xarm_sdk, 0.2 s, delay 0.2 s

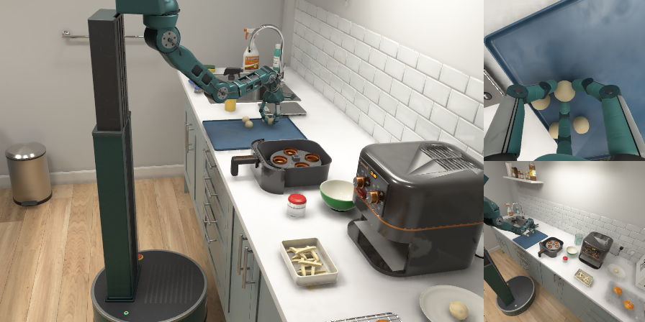R 551 332 38, 0 0 -100, -62 -78 0, 27, tips 0 -22 152, 19 11 152, -20 11 152. Base. Camera 255 -1823 878, 7 90 -44, 100 -5 5
arm.set_servo_cartesian([550.6, 332.3, 37.6, -179.9, -0.1, -38.6])
arm.set_gripper_position(158)
arm.move_thumb(0.0, -21.5, 151.7)
arm.move_index(19.1, 11.0, 151.6)
arm.move_middle(-19.5, 11.3, 151.6)
base.move(0.0, 0.0, 0.0)

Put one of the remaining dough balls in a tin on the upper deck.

arm.set_servo_cartesian([562.8, 282.1, 104.9, -180.1, 0.0, -38.4])
arm.set_gripper_position(73)
arm.move_thumb(0.0, -17.0, 149.7)
arm.move_index(12.6, 7.5, 148.6)
arm.move_middle(-14.0, 7.7, 148.6)
base.move(0.1, 0.0, 0.0)
